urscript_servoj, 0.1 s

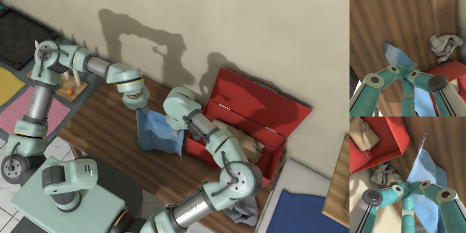R joints 139 32 -113 111 144 -93 -29, 454 -137 259, 26 0 -97, -59 79 -16, 3, tips 0 -6 147, 9 7 147, -10 6 147. L joints 120 19 -85 105 -114 118 61, 444 31 260, 26 0 -96, 94 23 26, 0, tips 0 2 148, 6 -5 148, -7 -3 144. Torso joints 239. Base. Camera -84 -304 1232, 49 18 -85, 49 -87 10
servoj([2.4284, 0.5523, -1.9641, 1.9316, 2.5047, -1.6237, -0.5120]) # right
rq_move(249) # right
set_thumb([0.000, -0.006, 0.147]) # right
set_index([0.009, 0.007, 0.147]) # right
set_middle([-0.010, 0.006, 0.147]) # right
servoj([2.0928, 0.3268, -1.4796, 1.8295, -1.9904, 2.0596, 1.0698]) # left
rq_move(255) # left
set_thumb([0.000, 0.002, 0.148]) # left
set_index([0.006, -0.005, 0.148]) # left
set_middle([-0.007, -0.003, 0.144]) # left
set_torso([0.239])
set_base([0.000, 0.000, 0.0000])

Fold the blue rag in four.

servoj([2.4221, 0.4736, -1.9645, 1.8597, 2.4927, -1.5943, -0.5286]) # right
rq_move(205) # right
set_thumb([0.000, 0.019, 0.129]) # right
set_index([-0.020, -0.012, 0.122]) # right
set_middle([0.021, -0.012, 0.122]) # right
servoj([2.1124, 0.3923, -1.5138, 1.8176, -1.9968, 2.0392, 0.9289]) # left
rq_move(195) # left
set_thumb([0.000, -0.024, 0.128]) # left
set_index([-0.026, 0.015, 0.119]) # left
set_middle([0.018, 0.010, 0.124]) # left
set_base([0.000, 0.000, -0.0001])
